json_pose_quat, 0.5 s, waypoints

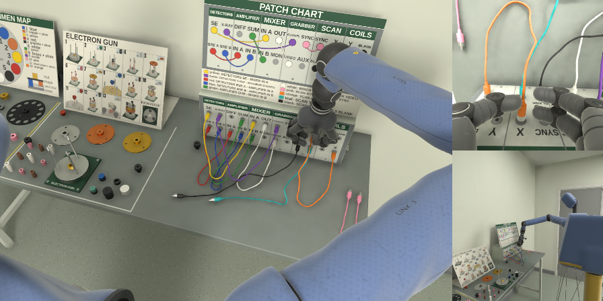R 857 -336 978, 18 4 -98, 0 100 4, 15, tips 0 -19 159, 15 17 160, -15 18 160. Base. Camera 24 -310 1843, 63 19 -75, 29 -96 0
{"arm": {"position": [0.857, -0.336, 0.978], "rotation": [0.089, 0.000, 0.996, 0.018], "gripper": 0.015, "thumb": [0.000, -0.019, 0.159], "index": [0.015, 0.017, 0.160], "middle": [-0.015, 0.018, 0.160]}, "base": [0.000, 0.000, 0.000]}

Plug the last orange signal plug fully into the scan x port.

{"arm": {"position": [0.872, -0.335, 0.978], "rotation": [0.088, -0.001, 0.996, 0.019], "thumb": [0.000, -0.018, 0.158]}, "base": [0.000, 0.000, -0.001]}
